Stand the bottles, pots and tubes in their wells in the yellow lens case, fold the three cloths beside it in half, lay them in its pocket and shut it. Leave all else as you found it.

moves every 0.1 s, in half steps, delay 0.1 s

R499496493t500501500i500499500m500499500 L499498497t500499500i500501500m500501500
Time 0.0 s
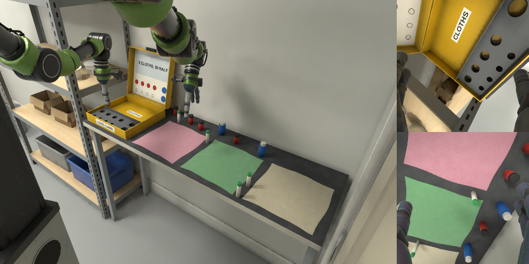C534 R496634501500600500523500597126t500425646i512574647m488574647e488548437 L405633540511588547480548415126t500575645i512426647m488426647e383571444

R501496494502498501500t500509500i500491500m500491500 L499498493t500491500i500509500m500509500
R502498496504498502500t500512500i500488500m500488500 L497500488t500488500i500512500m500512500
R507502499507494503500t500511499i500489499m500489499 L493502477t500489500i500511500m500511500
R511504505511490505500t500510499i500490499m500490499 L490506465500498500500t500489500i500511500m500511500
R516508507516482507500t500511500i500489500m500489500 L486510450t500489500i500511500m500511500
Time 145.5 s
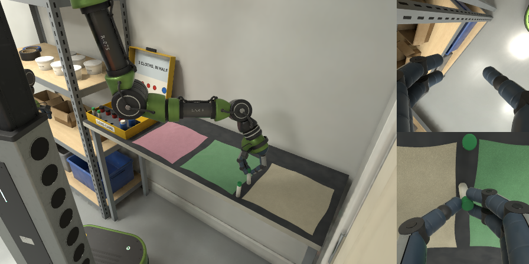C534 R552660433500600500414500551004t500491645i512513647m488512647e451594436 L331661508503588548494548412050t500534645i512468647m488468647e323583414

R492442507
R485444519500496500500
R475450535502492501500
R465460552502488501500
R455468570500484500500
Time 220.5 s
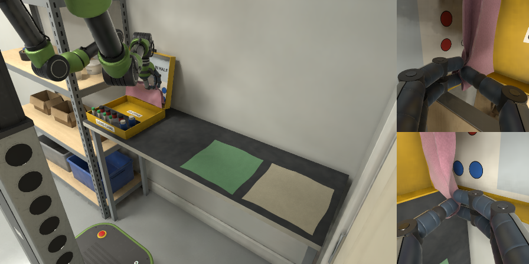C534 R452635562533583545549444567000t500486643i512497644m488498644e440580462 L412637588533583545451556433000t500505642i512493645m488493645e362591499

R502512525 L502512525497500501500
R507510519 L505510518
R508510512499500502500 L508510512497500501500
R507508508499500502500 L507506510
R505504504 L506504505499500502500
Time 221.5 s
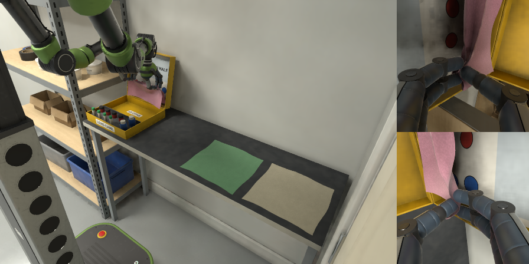C534 R453639569531585543550447569000t500486643i512497644m488498644e441573471 L413641595531585543450553432000t500505642i512493645m488493645e365589506

hold
hold
R502498495 L502496496
hold
hold
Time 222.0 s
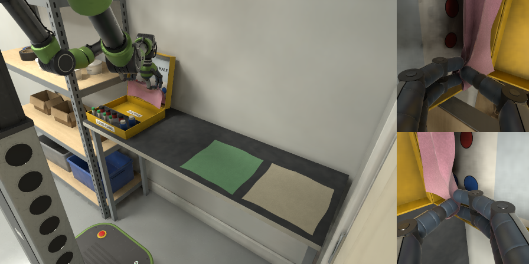C534 R453639569531585543550447569000t500486643i512497644m488498644e441573471 L413641595531585543450553432000t500505642i512493645m488493645e365589506

hold
L502498496
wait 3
R499502497499500502500 L499500497
R499504497 L499504497497500501500
R499508497497500501500 L497508497
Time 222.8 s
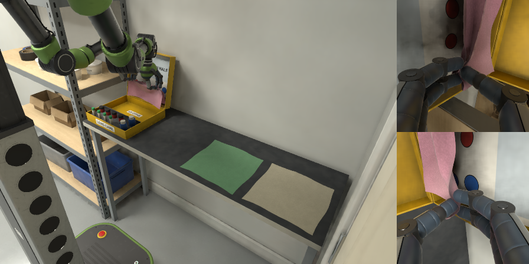C534 R453639569531585543550447569000t500486643i512497644m488498644e441573471 L414641595531585543450553432000t500505642i512493645m488493645e365589506

R500512496497500501500 L497512497497500503500
R498516495497500503500 L497516497
R498520495497500503500 L497520497497500503500
R496522494497500503500 L496522494497500503500
R496522494497500503500 L495522491497500503500
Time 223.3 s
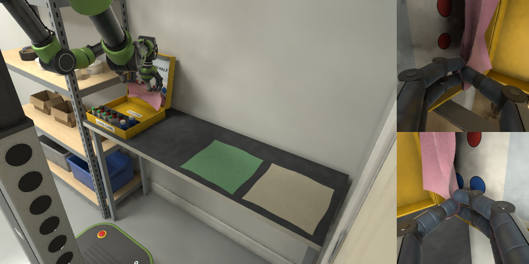C534 R453643569530586541550449570000t500486643i512497644m488498644e441572472 L413644595530586541449551430000t500505642i512493645m488493645e366588507

R495522491496500505500 L495522491497500503500
R494520489496500505500 L494522489496500505500
R491520485496500505500 L492520488496500505500
R490518484497500503500 L490518482496500505500
R489516482497500503500 L487516481495500502500
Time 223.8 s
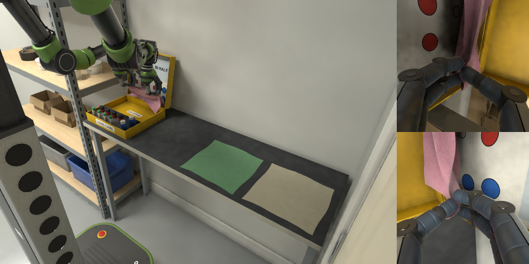C534 R451647567528588538552453571000t500486643i512497644m488498644e441570474 L412649593528588538448547429000t500505642i512493645m488493645e366588507

R486514478495500502500 L486514478495500502500
R485514475494500504500 L484512477495500502500
R483514475494500504500 L485510475496500505500
R484514473496500505500 L484510473496500505500
R484514473496500505500 L484512473495500506500
